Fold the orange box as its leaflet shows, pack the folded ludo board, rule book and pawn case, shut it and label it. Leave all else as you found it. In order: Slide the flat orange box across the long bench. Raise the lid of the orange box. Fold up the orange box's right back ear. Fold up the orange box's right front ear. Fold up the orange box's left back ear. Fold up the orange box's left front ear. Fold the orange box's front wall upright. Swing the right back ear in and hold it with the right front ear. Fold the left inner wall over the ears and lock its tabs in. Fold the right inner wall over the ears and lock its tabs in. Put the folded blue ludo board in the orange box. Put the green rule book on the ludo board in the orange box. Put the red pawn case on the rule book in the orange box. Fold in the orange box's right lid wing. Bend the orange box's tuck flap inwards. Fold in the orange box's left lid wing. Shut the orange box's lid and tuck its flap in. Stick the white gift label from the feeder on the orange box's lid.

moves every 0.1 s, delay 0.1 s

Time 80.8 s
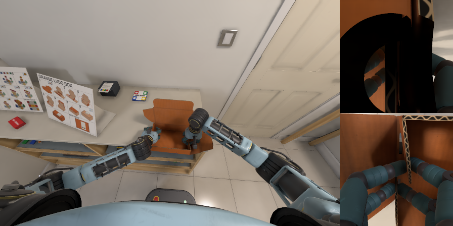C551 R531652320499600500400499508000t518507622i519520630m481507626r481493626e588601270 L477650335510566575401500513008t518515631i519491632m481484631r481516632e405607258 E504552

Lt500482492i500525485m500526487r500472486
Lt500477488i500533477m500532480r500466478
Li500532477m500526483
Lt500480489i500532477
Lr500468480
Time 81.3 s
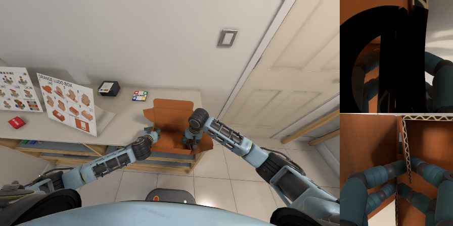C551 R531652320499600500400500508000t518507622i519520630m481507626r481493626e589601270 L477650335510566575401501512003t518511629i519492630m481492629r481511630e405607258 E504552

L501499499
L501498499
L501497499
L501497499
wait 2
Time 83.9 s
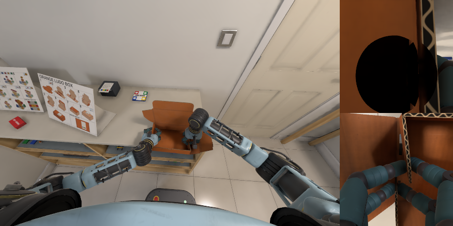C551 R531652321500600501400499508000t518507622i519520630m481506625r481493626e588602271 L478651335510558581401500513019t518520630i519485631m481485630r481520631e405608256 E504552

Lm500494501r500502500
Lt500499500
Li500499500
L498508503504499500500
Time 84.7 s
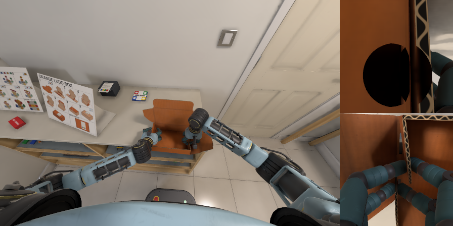C551 R531652320500600500400500508000t518507622i519520630m481507625r481493626e588601270 L477650335509566575401500512029t519523631i519477631m481477631r481523631e405607258 E504552

L500463490483500502500
L503466491480501502500
L508472492479501503500
L514481492478501503500
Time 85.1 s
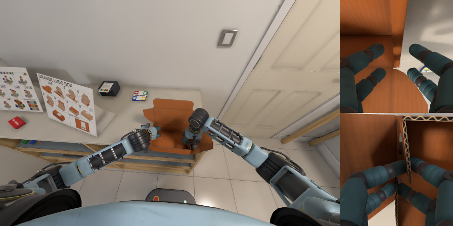C551 R531652320500600500400500508000t518507622i519520630m481507625r481493626e588601270 L477639332508580559401501512029t519523631i519477631m481477631r481523631e407605265 E504552

L521490493478501503500
L526500494478500503500
L530508496478500503500
L530519498479500502500
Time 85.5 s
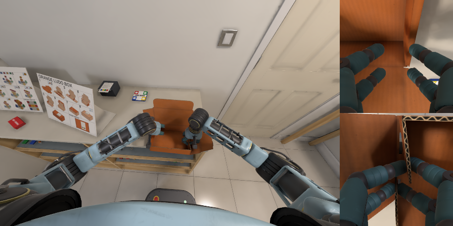C551 R531652320500600500400500508000t518507622i519520630m481507625r481493626e588601270 L484637329504593537401500512029t519523631i519477631m481477631r481523631e419607274 E504552

L529532503480501502500
L523541505484501501500
L515543504490500501500
L508538502495500500500
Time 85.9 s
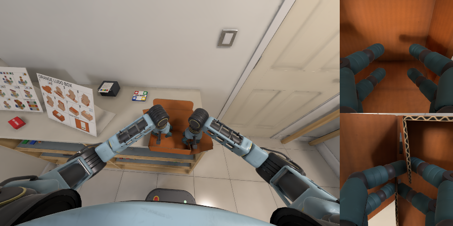C551 R531652320500600500400500508000t518507622i519520630m481507625r481493626e588601270 L493648330502599515401500513029t519523631i519477631m481477631r481523631e431608279 E504552

L503530500
L500520500
hold
hold
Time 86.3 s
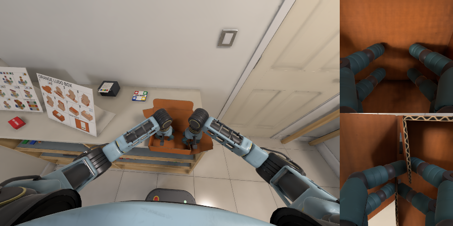C551 R531652320500600500400500508000t518507622i519520630m481507626r481493626e588601270 L494657331502599512401500513029t519523631i519478631m481477631r481523631e432608279 E504552

hold
R499500500t501499502i500484495m500492496r500509496 Li500499501
R499499500500500500500t500500501i500494499m500497499r500503499
R499498500t500500499i500501500m500501500r500499500
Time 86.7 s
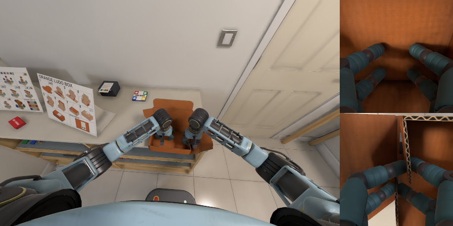C551 R531652321500600500400500508000t518505624i519519630m481507626r481492627e588601270 L494657331502599511401500513029t519523631i519477630m481477631r481523631e432608279 E504552

R499495500t500499498i500504500m500503500r500497500 Lt500500501
R499477497t500497499i500506500m500505500r500495500
R499456495t500474505i500519500m500521503r500479502
R502441495501500504500t501462507i500517501m500521504r500477503e513484509 Li500498501
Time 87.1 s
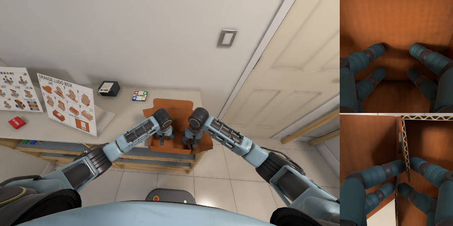C551 R530648320499600500400499508007t518501623i519524630m481511626r481488627e589600271 L494657331502599511401500513029t519523631i519477631m481477631r481523631e432608279 E504552

R507437496501500508500t501469506i500510501m500517504r500482503e525473510
R517440498501500514500t501486503i500500501m500509502r500492502e538468501 Lt500500501
R527447498501501518500i500496500m500505501e544472487 L500507499
R535461498501501522500 Li500498502
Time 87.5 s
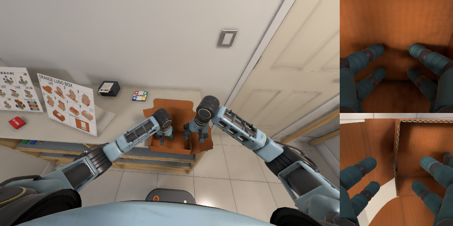C551 R534627319488599502401488508053t519467631i519536631m481531631r481468631e600591272 L494657331502599511401500513029t519523631i519477631m481477631r481523631e433608279 E504552

R540476498501501524500
R542490498501500524500t500499500
R542501498502500524500e533489447
R540511498502501524500
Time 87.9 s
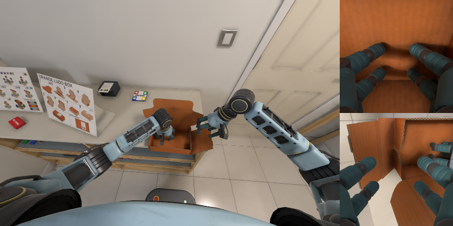C551 R546619318461592504408461508050t519467631i519534631m481532631r481468631e614586256 L494656331502599511401500513029t519524631i519478631m481477631r481523631e432608279 E504552

R537518498502501523500r500499500 Lt500499501
R534525499502501523500
R531530499503501523500 Li500496501
R527536499503502523500
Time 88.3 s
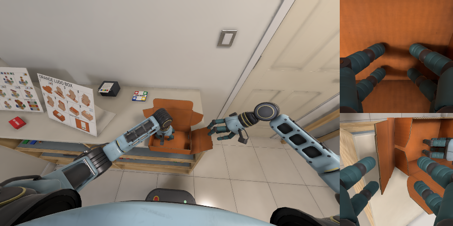C551 R558625318437577506423437508051t519467631i519533631m481532631r481467631e619585242 L494656331502599511401500513029t519523632i519478631m481477631r481523631e432608280 E504552

R523540499503502523500 Lt500499500i500496501
R519546500502501523500 Li500496501
R515547500502501521500
R508535500502501515500
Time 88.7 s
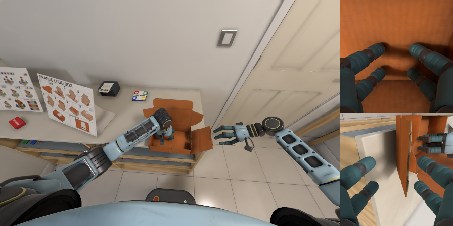C551 R566639317418556509444417507051t519467631i519533631m481532631r481467631e613594238 L494657331501599511401500513029t519523631i519478631m481477631r481523631e432608280 E504552

Li500495501
hold
Lt499498500
hold
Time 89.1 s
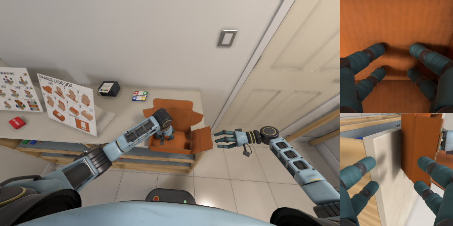C551 R567646317413547511453412506051t519467631i519533631m481532631r481467631e611597239 L494657331501599511401500513029t519523631i519477631m481477631r481523631e432608279 E504552

R499500500
hold
R497500500 Lt500499500
R485499502500499497500
R472497504499499494500 Li500495502
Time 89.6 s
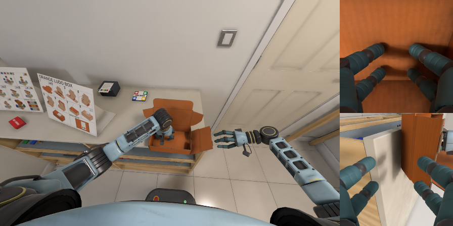C551 R566646317413548510452412506051t519467631i519533631m481532631r481467631e611597239 L494657331501599511401500512029t519523631i519478631m481477631r481523631e432608279 E504552

R465490505
R465483505500500498500 Li500494502
R466480504500500498500
R466480504500500495500
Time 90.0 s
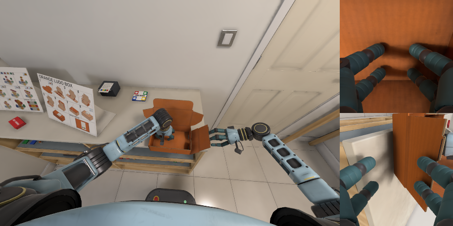C551 R554641319415553510448415506051t519467631i519533631m481532631r481467631e610597240 L494657331502599511401500513029t519523631i519478631m481477631r481523631e432608279 E504552

R464483504499500491500
R463486504499500489500 Lt500498501
R462493504499500489500
R461500504499500491500
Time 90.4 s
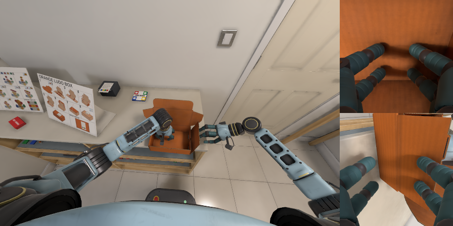C551 R542637321422562509438422507050t519467631i519533631m481532631r481467631e610597244 L494657331501599511401500513029t519523631i519477631m481477631r481523631e432608279 E504552

R461506504499500492500 Li500494502
R463507504499500493500
R474505503500501495500
Ri500501501m500502501
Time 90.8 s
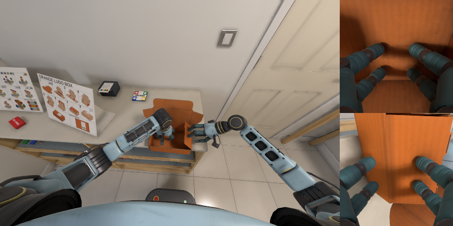C551 R530639322428569508432427508049t519467631i519532631m481532631r481467631e605600250 L494657331501599511401500513029t519523631i519477631m481477631r481523631e432608279 E504552

R495501500i500502501
hold
hold
Lt499499500
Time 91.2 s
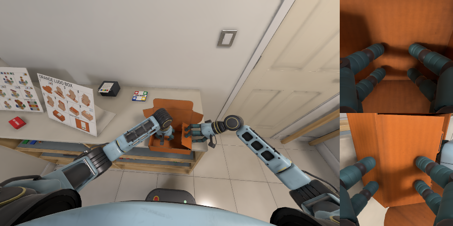C551 R529639322428569509431428508049t519467631i519532631m481534632r481467631e604600250 L494657331501599511401500513029t519523631i519477631m481477631r481523631e432608279 E504552

R498503500502500496500t500505500i500495500m500495499r500505500
R495508501506500489500 Li500493502
R494512501510500482500t500505500m500495500r500505500
R496513502514501480500t500505500i500495500m500495500r500505500
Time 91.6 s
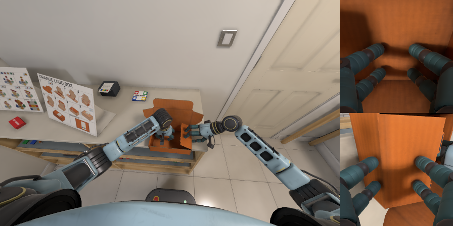C551 R529641322436576512424435504044t519471631i519531631m481529631r481471631e604600251 L494657331502599511401500512029t518523631i519477631m481477631r481523631e433608279 E504552

R497512503517503480500t500499500i500495500m500495500r500500501
R498512504519504481500m500495500r500499500
R499512505519505480500t500498500i500494500m500495500
R500512506519506480500i500499500m500495500 Lt500499500
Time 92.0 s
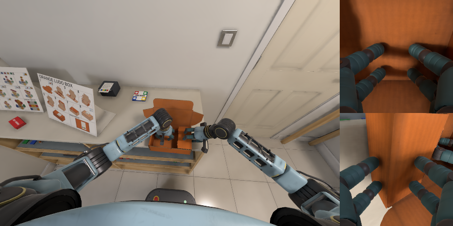C551 R528646324456584531411455496043t519471631i519529632m481524631r481471631e604601250 L494657331502599511401500512029t518523631i519477631m481477631r481523631e433608279 E504552

R501511507518507480500m500495500 Lt500500499
R501510507517508481500m500495500 Lt500500499
R502509507517509482500i500499499m500495500 Lt500499500
R502507507517510482500i500499499m500495500 Lt500499501
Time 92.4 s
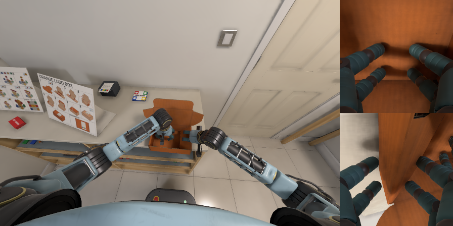C551 R529649327478583551403476497046t519471631i519533632m481518631r481471631e599605249 L495657331503599511401501513029t518523630i519478631m481477631r481523631e433608279 E504552

R503505506516510484500i500499499m500495500 Li500492502
R503503506516510486500t500502499i500496499m500498499r500503499
R504502505516509488500t500506499i500491499m500493497r500508498
R504502504514509489500t500509498i500485498m500488495r500513497 Lt500501501
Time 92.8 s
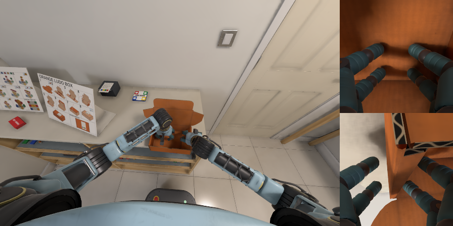C551 R530650329496575566400491504045t519472631i519533631m481516631r481472631e595609248 L495657331502599511401501513029t518522631i519477631m481477631r481523631e433608279 E504552

R504502503511507491500i500485498r500512498
R503502503507505494500t500507499i500486497m500487496r500510498
R503502502504502497500t500505499i500489497m500488496r500507498
R503502501t500505500i500491498m500488497r500506499
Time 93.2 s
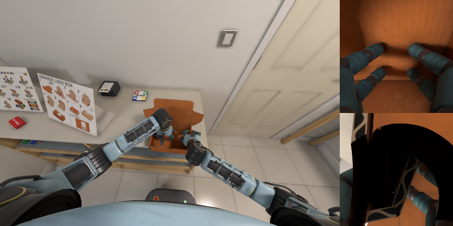C551 R531650330508566575401500511022t519482629i519521629m481510629r481484628e590612246 L495657331502599511401501513029t518522631i519476631m481477631r481523631e433608279 E504552

Rt500503500 Lt500502501
hold
hold
Rm500490495 Li500494502
Rt500504498i500490497m500486493r500510496 Lt500503501
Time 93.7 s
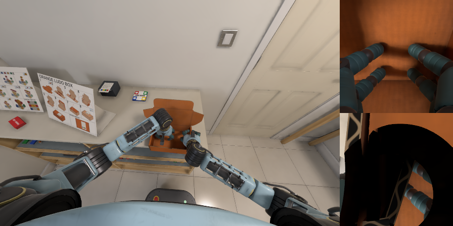C551 R530650330508565575401500511020t519484629i519520629m481509630r481484629e590612246 L495657331502599511401501513029t518522631i519476631m481477631r481523631e433608279 E504552

R504501501t500511495i500479491m500476486r500520490
Rt500516492i500472486m500470480r500528484
R504499501t500515493
R503498501r500527485
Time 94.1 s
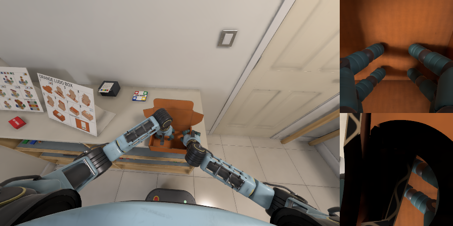C551 R531650330508565575401500511016t519486628i519518629m481508629r481485628e590612246 L495657331502599511401501513029t518522631i519477631m481477631r481523631e433608279 E504552

hold
R503498500 Lt500503501
R503498500
L499507499
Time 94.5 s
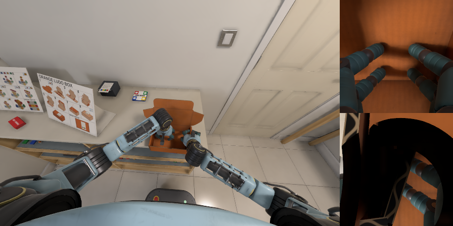C551 R531650330508566575401499511016t519486628i519517629m481508629r481485629e590612246 L495657331502599511401501513029t519522631i519477631m481477631r481523631e433608279 E504552

Lt500504501
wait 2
R502497500
R502496500
R502495500
R502495501
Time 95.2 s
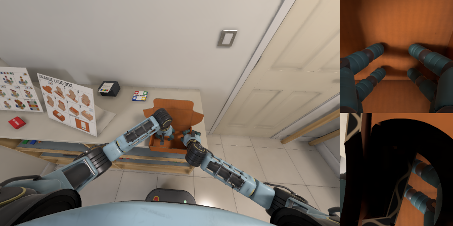C551 R531649329508566575401500511016t519486628i519517629m481508629r481485628e590612246 L495656331503599511401501513029t519523631i519477631m481477631r481523631e433608279 E504552

hold
hold
Lt500504502
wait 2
R498499499495501500500t500511496i500480491m500476486r500521490
R495500497490501501500t500504499i500493498m500492496r500507497 Lt501505501
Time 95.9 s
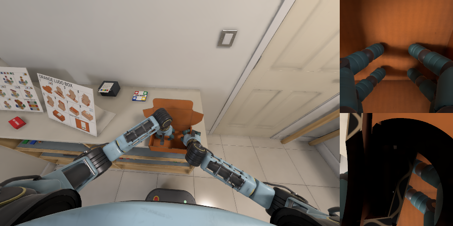C551 R530649330508566575401500511016t519485628i519517629m481508629r481486628e589612246 L495656331503599511401501513029t519522631i519477631m481477631r481523631e433608279 E504552

R494502495485501501500t500499500i500501500m500501500r500499500
R494504494483501500500t500498499i500504500m500504500r500498500
R494507494481502499500t500497499i500506500m500506500r500497500 Lt500505501
R495510494479503498500t500493501i500508501m500517501r500494501
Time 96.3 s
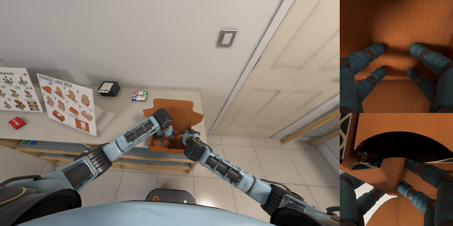C551 R529650328509577564401501512023t519481629i519520629m481510629r481481629e585613250 L494657331502599511401500513030t519523631i519477631m481477631r481523631e432608279 E504552

R496511495478503498500t500492502i500508502m500517501r500493501
R496511495480502499500t500492502i500508502m500511501r500493501
R497507497486501499500t500498501i500506502r500494501
R498504498492500500500i500504501r500499501
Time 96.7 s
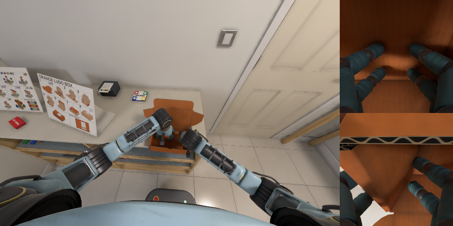C551 R528654326512589543401506515042t519472631i519530631m481526630r481473630e580613255 L495657331502599511401501513030t519523631i519477631m481477631r481523631e433608279 E504552

Rt500502500
Rr500502500
R500500500i500498500
Ri500497500
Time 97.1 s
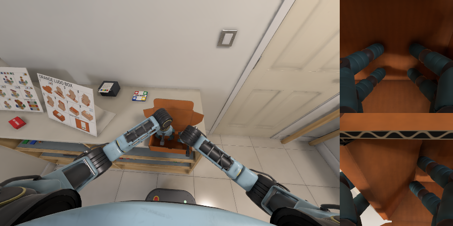C551 R528654326511591539401506514043t519474631i519533632m481526631r481473631e579613256 L495657331502599511401501513030t519523631i519477631m481477631r481523631e433608279 E504552

Rt500505500i500500499m500496500r500505500
Lt499505501
Rt499500500m500496500r500502500
Rt500504499i500492499m500494499r500506498
Rt500513496i500477495m500480494r500520493
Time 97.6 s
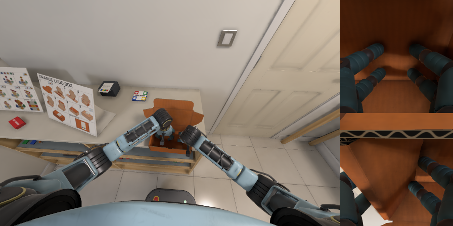C551 R528654326511591539401506514042t519475631i519534631m481524631r481475631e579613256 L495657331502599511401501512030t518524631i519477631m481477631r481523631e432608279 E504552

Rt500522491i500465488m500469486r500533485
R499499500500499501500t500523490i500469488m500471485r500534483 Lt500503501i500494501
R498498499501499503500i500481492m500478488r500532483 Lt500502501
R498497499501498505500i500487494r500529484 Lt500498500i500501500m500504499r500496499
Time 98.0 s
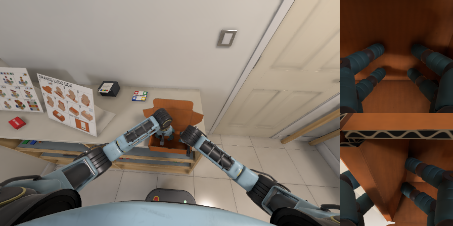C551 R528655326511591539401506514010t519485628i519511626m481509627r481485629e580613255 L494657331502599511401500512033t518527631i519478631m481477631r481523631e432608279 E504552

R499497499501497506500t500512494i500496499m500484491r500523487 Lt500491498i500508498m500509497r500490497
R501497499501496507500 Lt500487497i500514496m500515495r500485495
R503497499501496508500t500511495i500494498m500482490 Lt500488497i500515495m500514495r500486495
R503497499501497508500 Lt500493499i500507498m500506499r500494498
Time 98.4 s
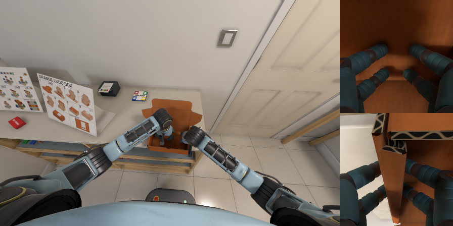C551 R529654325503591540401499510005t519489626i519510626m481509627r481489627e584613252 L494657331501599511401500513018t518521629i519487628m481488628r481512628e433608279 E504552

R504497499501497508500m500481489 Lt500503502i500488504m500487504r500513504
R504498499501498506500i500492497 Lt501505503
R503498499501498504500t500509496m500480488 Lt501505503
R502498500i500491496r500520488 Lt501505503i500488503
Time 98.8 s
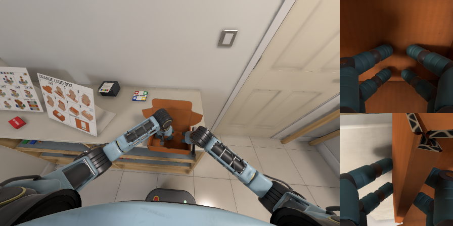C551 R530654325494591541401490507005t519491626i519511627m481510627r481491627e588612249 L494657331501599511401500513018t518520630i519486629m481481630r481520630e433608279 E504552

R502498500500500501500m500479487 Lt500505503i500487503
Lt500506503i500487503
Rm500478487 Li500487503
Lt500507502
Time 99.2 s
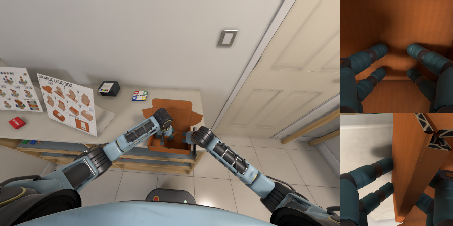C551 R530654325492591541401489506005t519491626i519512627m481511628r481491627e588612249 L494656331501599511401500513024t519521631i519480630m481477631r481523631e433608279 E504552

Lt500507502i500489502
R501497500502501499500t500505498i500493498m500482490r500516491 Lt500508502i500489502
R499495500507502496500t500502499i500499499m500487493r500511494 Li500489502
R497493500513504494500t500499500i500503501m500490495r500508496 Lt500508502i500489503
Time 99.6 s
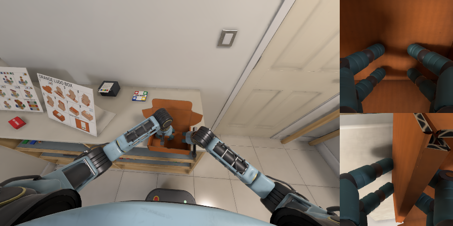C551 R530654325494590543401490507006t519490627i519512627m481511628r481491627e588612249 L494656331502599511401500513027t519521631i519478630m481477631r481523631e433608279 E504552

R497491502518505492500t500498501i500505502m500493496r500505498 Lt500508502
R498491504520504492500t500497501i500506502r500503498 Lt500508502
R498492505519504493500i500501500m500496498r500501500
R499494506518503494500t500498501i500500499m500498499r500502499
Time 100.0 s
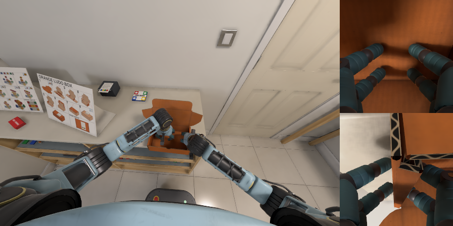C551 R529651327504579561401498510014t519487628i519517629m481511627r481489628e587613247 L494657331502599511401500513030t519523631i519476631m481477631r481523631e433608279 E504552

R499496505516503495500t500505500i500494498m500493498r500508498 Lt500508502
R499498503514501497500t500505500i500495499m500493499
R499499502
R499500501505500500500i500499500m500493498
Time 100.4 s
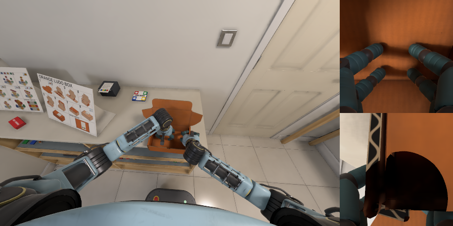C551 R529650329509568573401500512008t519489629i519512627m481511629r481489629e586614244 L494657331502599511401500513031t518523631i519476631m481477631r481523631e432608279 E504552

Rm500492497 Li500492502
hold
hold
R499500501501501499500t500502499 Lt500508501i500493502
R499502500502501498500m500493497
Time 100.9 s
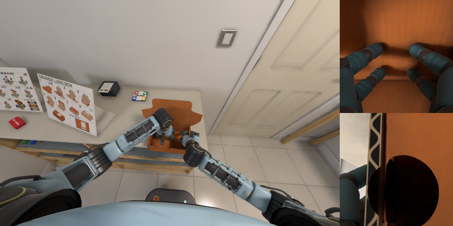C551 R529650329509566574401500513007t519489629i519512627m481511629r481489629e586614244 L494656331502599511401500513031t518523631i519476631m481477631r481523631e432608279 E504552

R499506499506502497500
R499509498510501498500
R499511498512501498500r500506498
R499512497511500499500 Lt501506501i500493501
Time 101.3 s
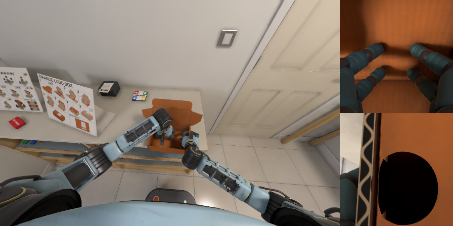C551 R530651329512559579401501514007t519489628i519512627m481511629r481489629e586614242 L495657331502599511401501512032t518524631i519476631m481477631r481523631e433608279 E504552

Rm500494498
Lt501505501i500494501
R500511498505500499500
R500511498
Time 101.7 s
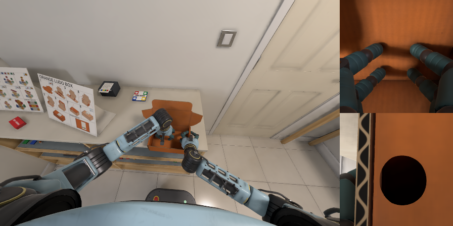C551 R529652329512557581401501514008t519488629i519512627m481511629r481489629e585614242 L495657331502599511401501513032t519524631i519476631m481477631r481523631e433608280 E504552

Li500495502
Lt500504502
Rt500502500m500497499r500504499 Lt500519500i500481500m500487500r500513500
Rt500501500m500501500r500501500 Lt500523500i500476500m500485500r500515500
Rt500498500i500502500m500502500r500498500 Lt500525499i500474499m500487500
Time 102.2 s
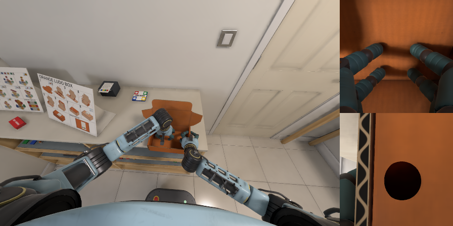C551 R529652329512558581401501514009t519488629i519512627m481511629r481488630e585614242 L495657331502599511401501513041t519529631i519472631m481472631r481529631e433608280 E504552

Rt500496500i500505501m500504501r500496500 Lt500519499i500477499
Rt500488501i500512502m500513501r500487500 Li500482499
Rt500484501i500513502m500516501r500482500 Lt500505500i500492500m500501500r500499500
Rt500488501i500511502m500513501r500487501 Lt500490501i500515500m500511499r500489499
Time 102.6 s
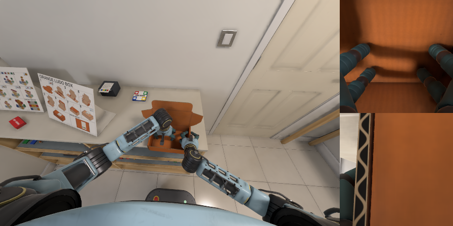C551 R529652329511558581401501513024t519479630i519519629m481518630r481480630e586614242 L495657331502599511401501513077t518548630i519455630m481463631r481537631e433608280 E504552

Rt500494501i500508502m500508501 Lt500478499i500532496m500524495r500476495
Lt500468496i500545489m500535489r500465489
Li500538491m500524492r500476492
Rm500502500 Lt500485499i500511498m500503500r500497500
